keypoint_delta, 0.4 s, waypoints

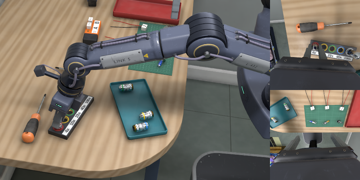R 173 718 1227, 0 100 0, 6 0 100, 110. L -153 901 876, -27 96 -1, 28 9 96, 23. Camera 944, 4 66 75, 100 -7 0

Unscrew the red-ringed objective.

R500500500 L500502501470492488533509509
